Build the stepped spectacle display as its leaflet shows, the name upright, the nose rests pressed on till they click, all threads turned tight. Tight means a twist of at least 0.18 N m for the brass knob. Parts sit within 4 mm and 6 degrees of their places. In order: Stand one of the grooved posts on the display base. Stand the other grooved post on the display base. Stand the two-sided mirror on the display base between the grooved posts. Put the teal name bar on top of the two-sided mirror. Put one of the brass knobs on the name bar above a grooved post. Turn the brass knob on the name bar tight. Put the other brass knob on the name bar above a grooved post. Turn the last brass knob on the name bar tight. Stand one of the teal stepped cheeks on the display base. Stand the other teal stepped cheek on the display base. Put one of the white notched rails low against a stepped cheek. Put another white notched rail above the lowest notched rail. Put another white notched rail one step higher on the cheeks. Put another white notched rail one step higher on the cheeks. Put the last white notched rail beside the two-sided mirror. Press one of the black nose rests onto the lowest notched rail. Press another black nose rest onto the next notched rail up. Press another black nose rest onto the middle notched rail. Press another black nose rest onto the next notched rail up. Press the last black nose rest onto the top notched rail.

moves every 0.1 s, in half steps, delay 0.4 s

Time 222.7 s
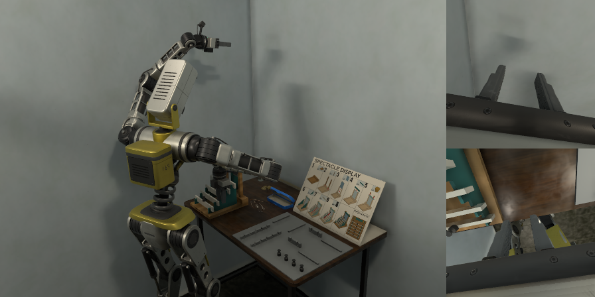C520 R489729684500600500557501418031e546668635 L503545759582517555556500417048e404583734

R565514416
R567514416
R567516416
R567516418
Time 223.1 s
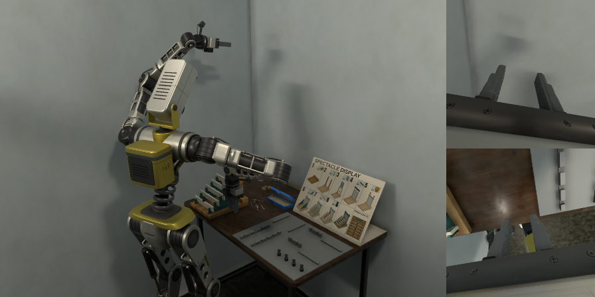C520 R503732666499600500557501418031e548657609 L503545759582517555556500417048e404583734

R565514418
R565514416
R565514416
R567514418e470454464
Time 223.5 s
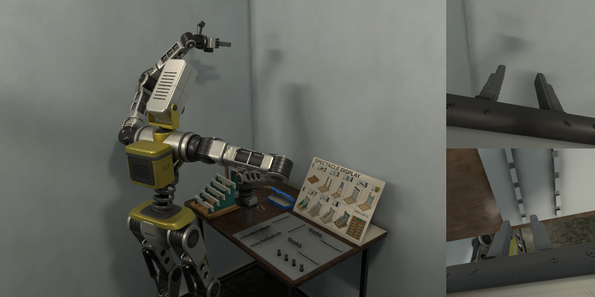C520 R517735647499600500557501418031e543642588 L502545759582517555556500417048e404583734

R567514418e472468472
R563516420500500498500
R550528435
R535536454
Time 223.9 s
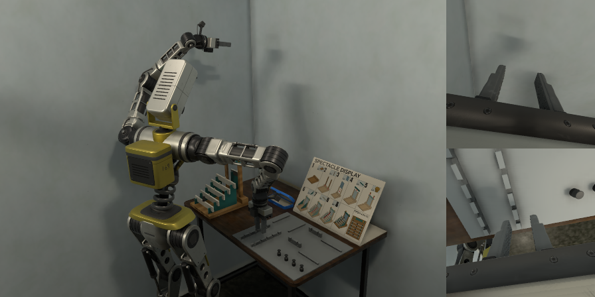C520 R532738628499600500557501418031e536629578 L502545759582517555556500417048e404583734

R519526477
hold
hold
hold
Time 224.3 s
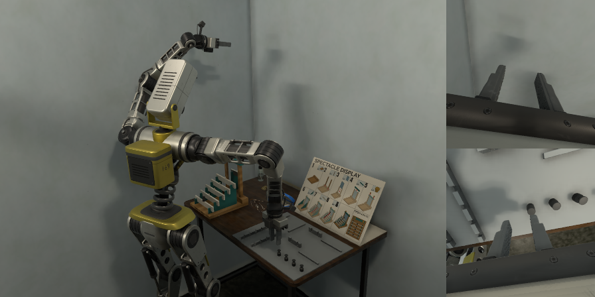C520 R544744612500600500556500417031e535627577 L502545759582517555556500417048e404583734

R500518500
R500536502
R500536502
R500526500
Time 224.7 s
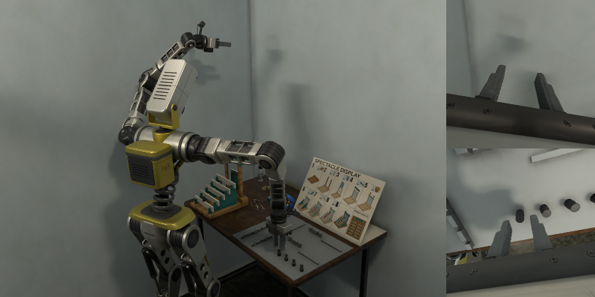C520 R546746611500600500557500418031e535627577 L502545759582517555556500417048e404583734

R498516500
R500508500
hold
R500500500
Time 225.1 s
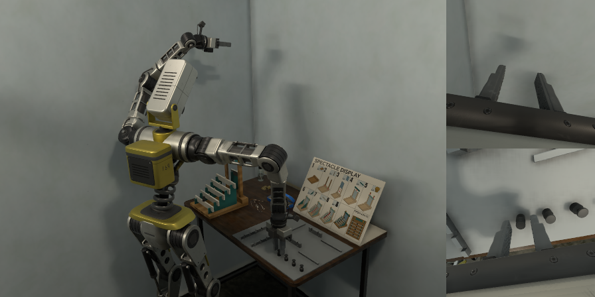C520 R546752611500600500557500418031e538633580 L503545759582517555556500417048e404583734

R500500500500500500469
hold
hold
hold
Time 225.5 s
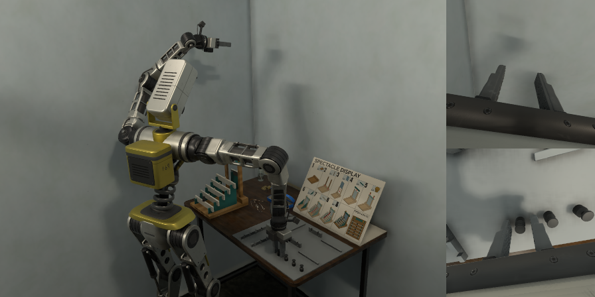C520 R546754611500600500556500417031e539633581 L502545759582517555556500417048e404583734

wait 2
R500480500
R496458506
R480450529
R463454554
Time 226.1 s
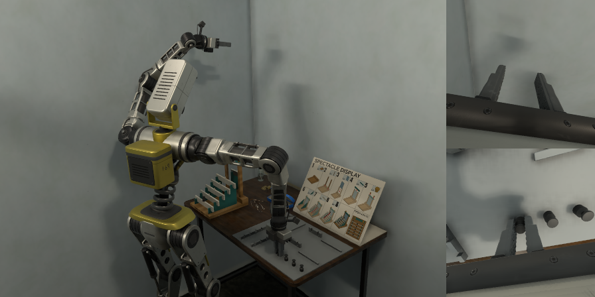C520 R546754611500600500556500417015e539633581 L502545759582517555556500417048e404583734

R452468571
R445482579
R441486584
R441488584
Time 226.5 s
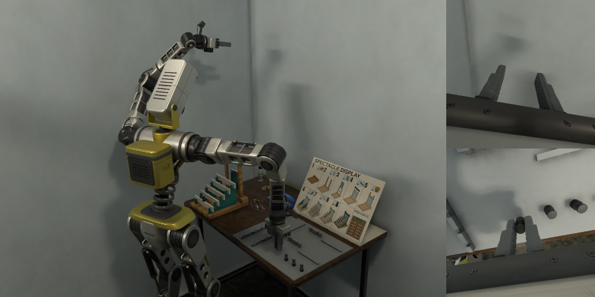C520 R541744617500600500556500417015e536629578 L502545759582517555556500417048e404583734

R443488586
R443488586
R443486584
R443486584
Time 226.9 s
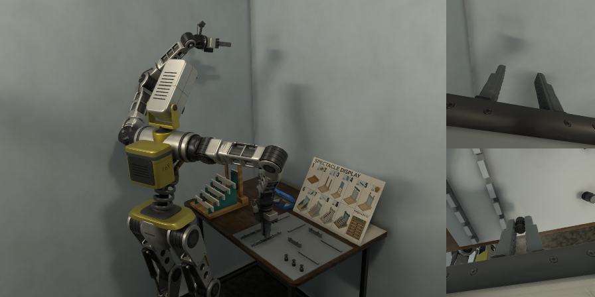C520 R530740633500600500556500417015e540636584 L502545759582517555556500417048e404583734

R441488584e521560587
R441488584e518554595
R443488584
R443488584
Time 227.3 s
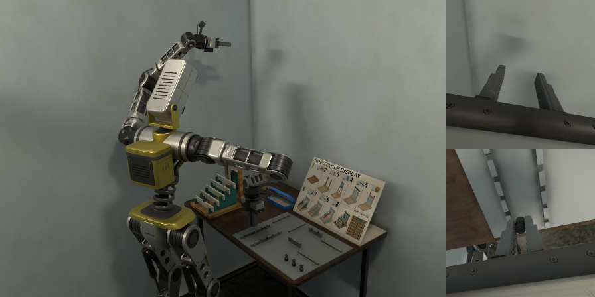C520 R518738652500600500556500417015e546650597 L502545759582517555556500417048e404583734

R441486584
R443486584
R443488584e476528604
R443488584e470522602
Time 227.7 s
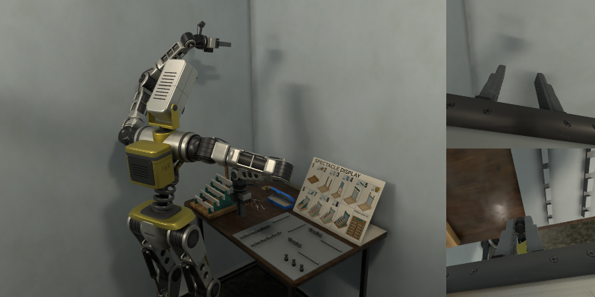C520 R505735671500600500557500417015e548662620 L502545759582517555556500417048e404583734

R443486584e462520596
R443486584e455516593
R441488584e451508589
R441488584
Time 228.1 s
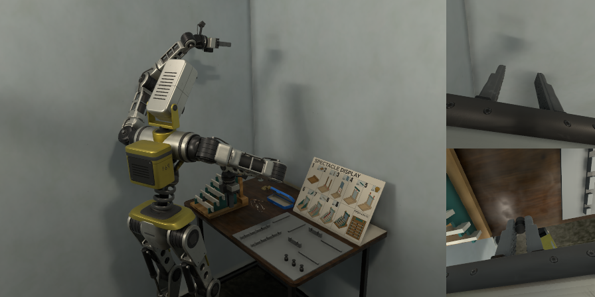C520 R492732689500600500557500418015e543669643 L503545759582517555556500417048e404583734

R443486584
R445490579
R458506563
R473522544
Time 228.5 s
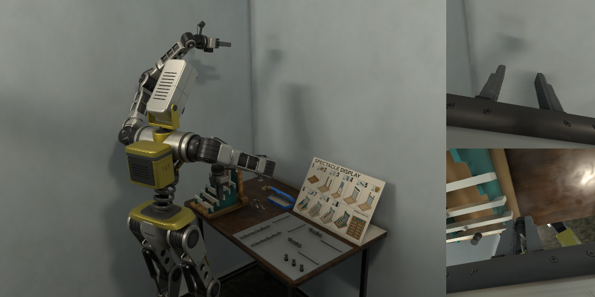C520 R480729708501600499557499418015e532672663 L503545759582517555556500417048e404583734

R487520521
R496508506
hold
hold
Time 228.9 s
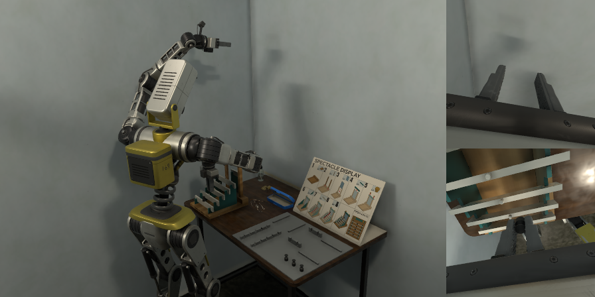C520 R469729724501600499557499418015e521673675 L502545759582517555556500417048e404583734

hold
R500504498
R498510498
R500512500
R500510500
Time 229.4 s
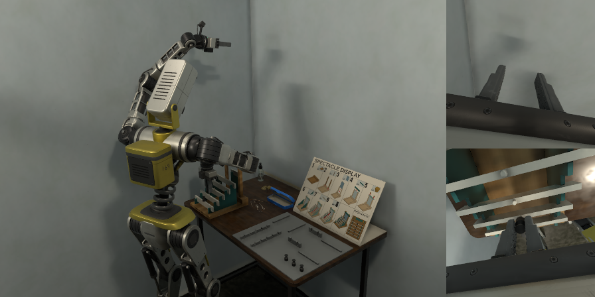C520 R468731726500600500557500418015e520673676 L502545759582517555556500417048e404583734

R500510500
R500510500
R498510500
R498510500
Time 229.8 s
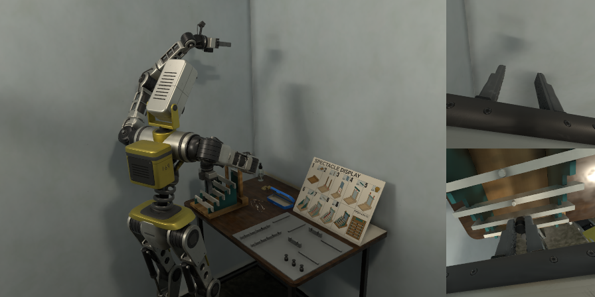C520 R468733726500600500557500418015e519674675 L502545759582517555556500417048e404583734

R500510500
R500516498
R502520498
R502524498
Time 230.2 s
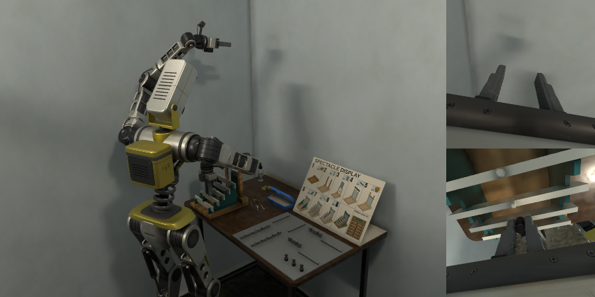C520 R468735726500600500557500418015e519675675 L502545759582517555556500417048e404583734

R500500500
R502500498
hold
hold
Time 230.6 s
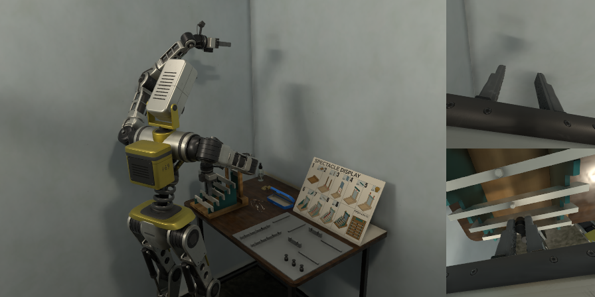C520 R468735726500600501557500418015e519675675 L502545758582517555556500417048e404583734

hold
hold
R500498498
R500496498
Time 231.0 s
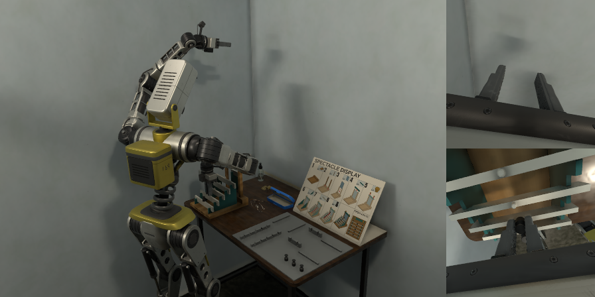C520 R468735726500600500557500418015e519675675 L502545759582517555556500417048e404583734

R500496500
hold
hold
hold
R500502500
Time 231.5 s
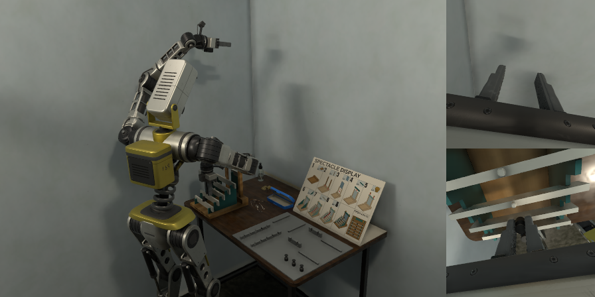C520 R468735725500600500557500418015e519675675 L502545759582517555556500417048e404583734

R500504500500500500513
hold
hold
hold
hold
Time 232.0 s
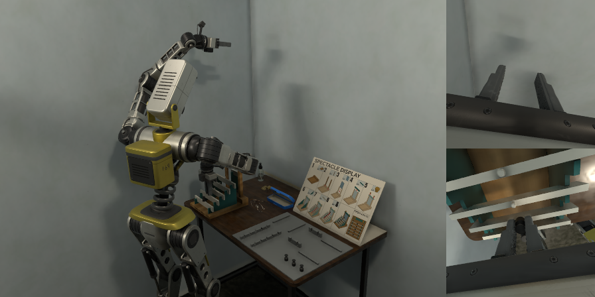C520 R468735726500600500557500418015e519675675 L502545759582517555556500417048e404583734

hold
R500482500
R502458498
R508434492
R517424477
R535448450
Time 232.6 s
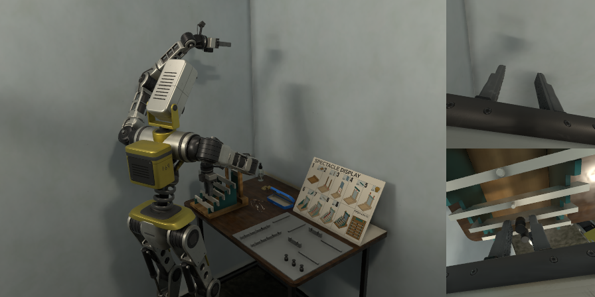C520 R468735725500600500557500418028e519675675 L502545759582517555556500417048e404583734

R552484425e565490440
R561504412
R561512412
R559518412
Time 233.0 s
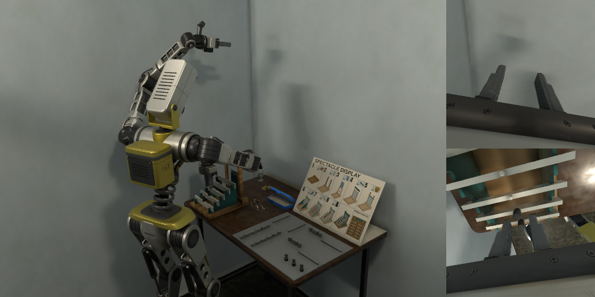C520 R471720722500600501557500418028e526670672 L502545759582517555556500417048e404583734

R561520410498500500503
R561520412
R561518412
R559518412
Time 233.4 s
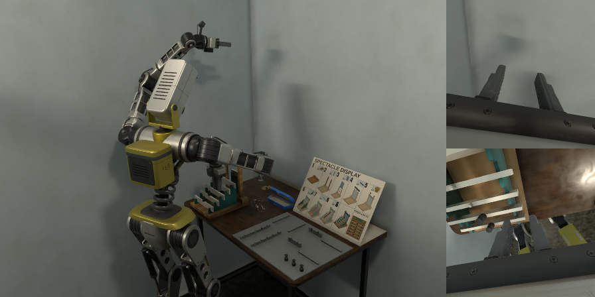C520 R483721703500600501557500418028e540669653 L503545759582517555556500417048e404583734

R559518414
R559518414
R559518412
R561518412
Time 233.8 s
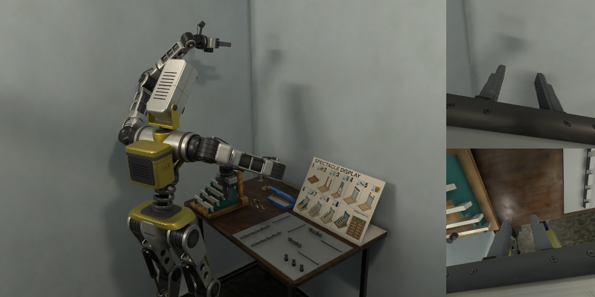C520 R498726681500600500557500418031e548665628 L502545759582517555556500417048e404583734

R561516414
R561516414
R559518412
R559518412
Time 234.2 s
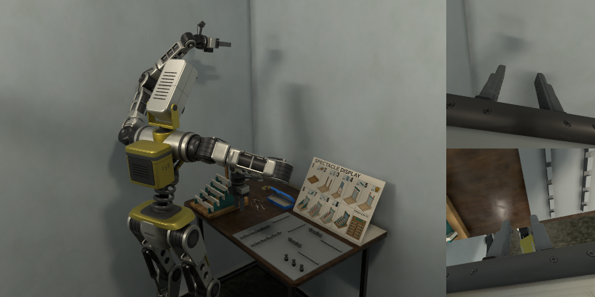C520 R510729663500600500557500418031e548653602 L503545759582517555556500417048e404583734

R561516414
R561516414e465446454
R561518414
R559518414
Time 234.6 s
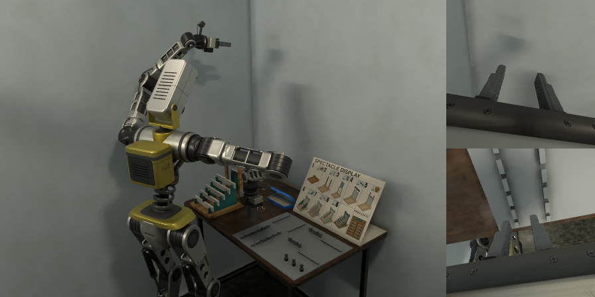C520 R523733644500600500557500418031e541637585 L502545759582517555556500417048e404583734

R559516412
R561516412
R559518416
R546530433
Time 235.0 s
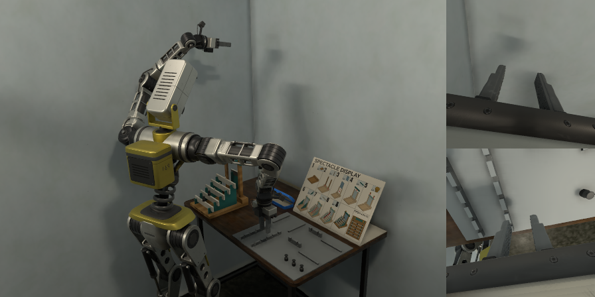C520 R538737622500600500556500417031e534626577 L502545759582517555556500417048e404583734

R531538452
R517526477
hold
R500500500
